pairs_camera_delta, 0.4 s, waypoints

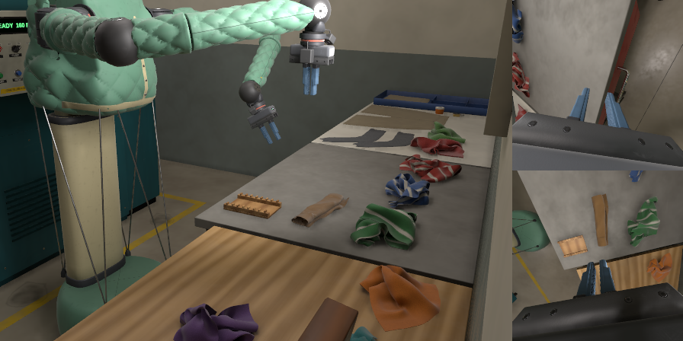R 148 -221 1340, -1 95 32, 88 16 -44, 9. L 70 -125 1931, 45 89 5, -77 36 53, 30. Base. Camera 1393, 2 -95 -32

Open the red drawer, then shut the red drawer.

R: position x=+0 y=+0 z=+0 rotation rx=+0.1 ry=+0.0 rz=+0.0 grip=+1 | L: position x=-38 y=+58 z=+81 rotation rx=-4.5 ry=+2.6 rz=-8.2
